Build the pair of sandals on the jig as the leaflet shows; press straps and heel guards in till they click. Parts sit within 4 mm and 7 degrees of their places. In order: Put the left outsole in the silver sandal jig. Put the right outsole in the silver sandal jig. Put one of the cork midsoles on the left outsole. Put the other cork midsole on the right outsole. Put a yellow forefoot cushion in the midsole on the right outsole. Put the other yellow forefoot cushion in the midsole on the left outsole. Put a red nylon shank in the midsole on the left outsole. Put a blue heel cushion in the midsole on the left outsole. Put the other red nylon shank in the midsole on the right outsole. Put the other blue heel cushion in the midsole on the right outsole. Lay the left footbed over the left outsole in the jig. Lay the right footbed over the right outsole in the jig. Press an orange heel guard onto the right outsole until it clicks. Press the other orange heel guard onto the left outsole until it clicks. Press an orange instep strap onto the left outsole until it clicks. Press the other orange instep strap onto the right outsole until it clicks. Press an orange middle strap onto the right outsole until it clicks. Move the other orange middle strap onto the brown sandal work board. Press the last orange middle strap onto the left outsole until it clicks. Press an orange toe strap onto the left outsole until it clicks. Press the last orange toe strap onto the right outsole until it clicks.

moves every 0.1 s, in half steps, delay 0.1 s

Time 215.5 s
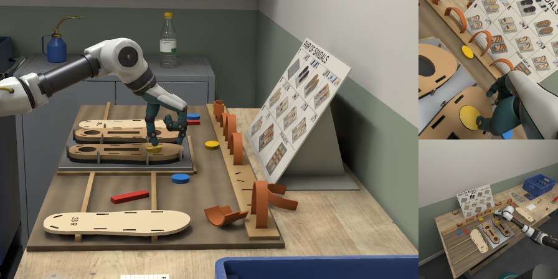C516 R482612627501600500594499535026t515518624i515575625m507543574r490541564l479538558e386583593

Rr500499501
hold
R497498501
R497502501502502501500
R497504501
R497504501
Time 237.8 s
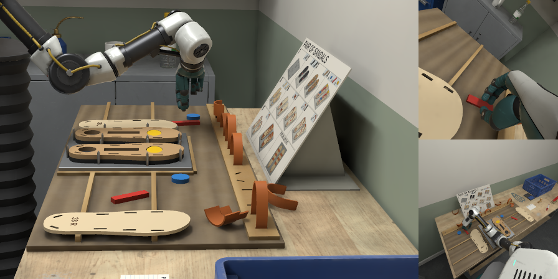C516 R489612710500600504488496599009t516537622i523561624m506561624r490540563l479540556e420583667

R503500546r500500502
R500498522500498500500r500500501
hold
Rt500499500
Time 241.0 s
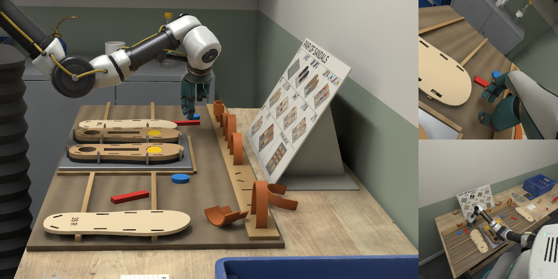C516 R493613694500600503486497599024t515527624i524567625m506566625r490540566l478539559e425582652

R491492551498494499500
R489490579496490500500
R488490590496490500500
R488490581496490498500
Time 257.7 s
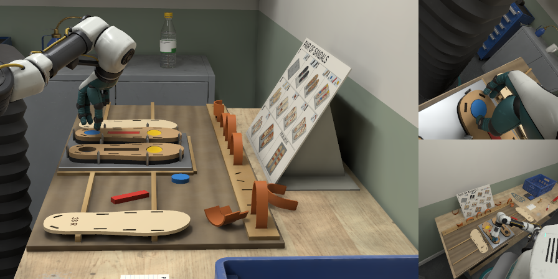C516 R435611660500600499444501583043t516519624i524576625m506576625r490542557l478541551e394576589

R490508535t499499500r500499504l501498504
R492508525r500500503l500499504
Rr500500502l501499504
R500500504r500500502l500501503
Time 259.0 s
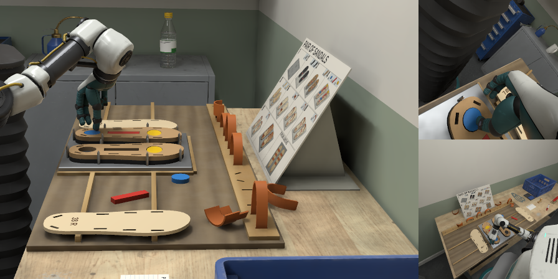C516 R433614666500600500444500583043t515518624i524576625m506576625r490540566l478539560e390588602

R498502504
hold
R499502502
R499500502
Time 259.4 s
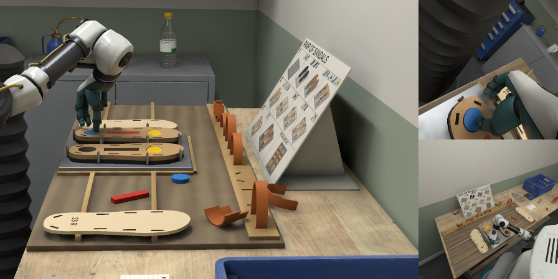C516 R433615666500600499444500583043t515518624i524576625m506576625r490540566l478539560e390588602

R499494502
R499486502t500499501
R501476503
R501472503
R500480504
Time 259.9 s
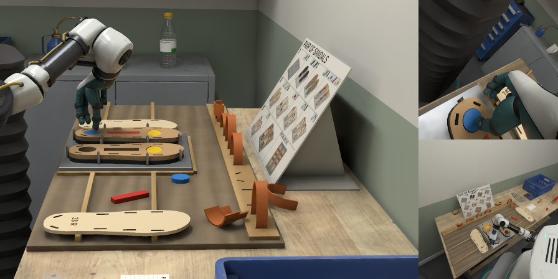C516 R433613666500600499444501583044t515517625i524576625m506576625r490540566l478539560e391587601

R498490504
hold
hold
hold
R515496483499502502500t500506500i500495500m500491501
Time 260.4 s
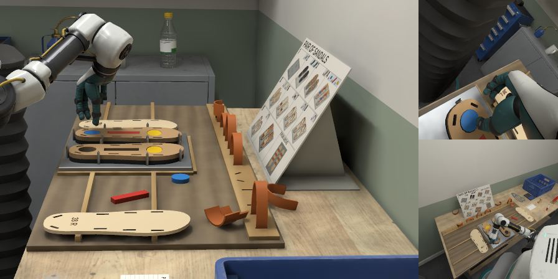C516 R432610666500600499444500583044t515517625i524576625m506576625r490540566l478539560e392585599

R532494462496502503500
R550492437496504505500t500507499i500495500m500496500
R560490426496506505500t500506499i500495500m500497499
R565490416496508505500i500495500m500499500
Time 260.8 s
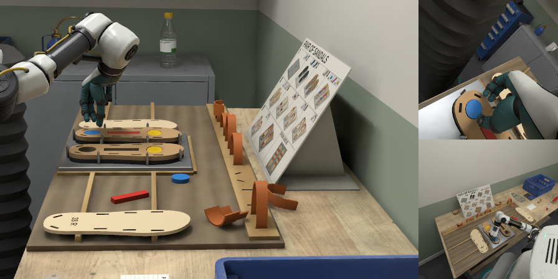C516 R437610660498600498445501584032t515523625i524572625m506568626r490540566l478539560e397577591

R566490414496508505500i500499500m500498500
R564490413496508503500t501506499i500498499m500495499r500500498l501501498
R562488412496508503500t500501500i500499500m500499500r500501500l501500500
R559488409496510503500t501505499i500496499m500497499r500500499l500500499
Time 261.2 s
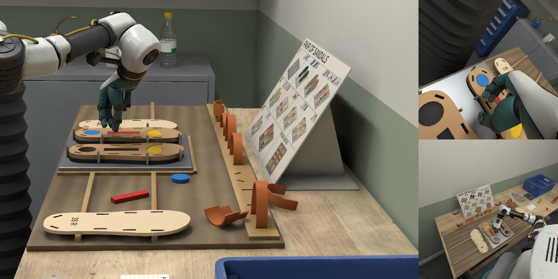C516 R450608643495600496450501586025t515527624i524568625m506566625r490540565l479539559e403559581

R560490407498510504500t500500501i500500501m500501500r500500501l500500501
R558490406499512502500t500498501m500502501
R557490408500512500500r500500501
R553490408498512499500
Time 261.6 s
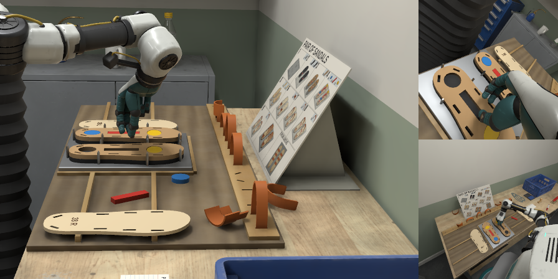C516 R462607625493600495456501590022t515529624i524567626m506565625r490540565l479539559e407550578

R550490413500512500500
R539492428500510500500
R527494449499508497500
R513496473
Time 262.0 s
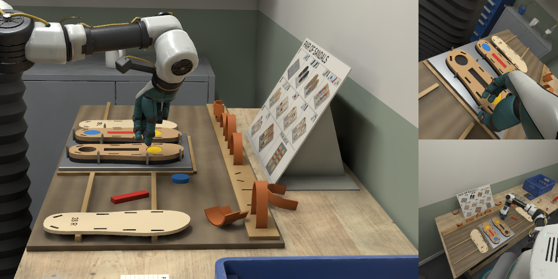C516 R472605608492600497463500593024t515527625i524567626m506567626r490540566l479539559e410550580

hold
hold
hold
hold
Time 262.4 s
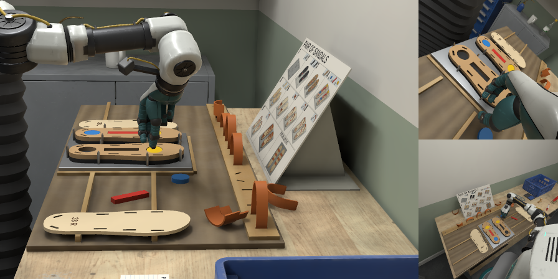C516 R474605605493600496465501594024t515527625i524567626m506567626r490540566l479539559e411550580

hold
B497499502
B492496506
B485493511
B479490515
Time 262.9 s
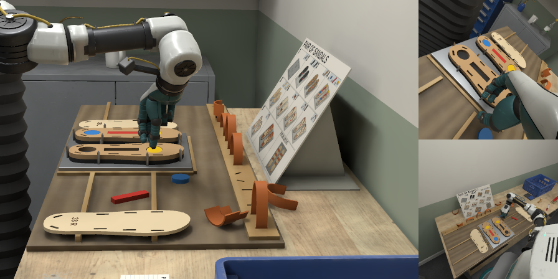C516 R474605605493600496464502593024t515527625i524567626m506567626r490540566l479539559e410551580

B474487519
B469485522
R497496501 B464483526
B461481528
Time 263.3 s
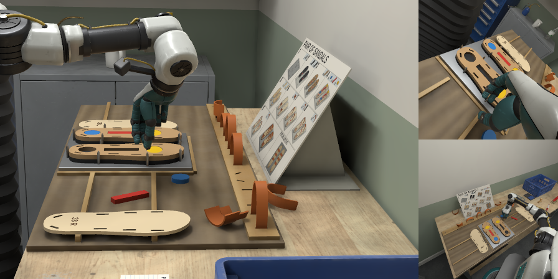C516 R471605602494600495459502591024t515527625i524567626m506567626r490540566l479539559e408550574

B459479530
B457478532
B455478533
B455478533
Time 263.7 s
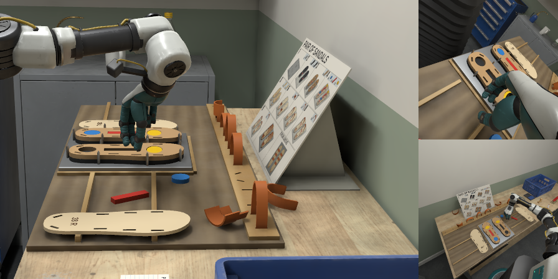C516 R466605598494600495452502587024t515527625i524567626m506567626r490540566l479539559e406551565

B454477533
B456478532
B459480530
B462481528
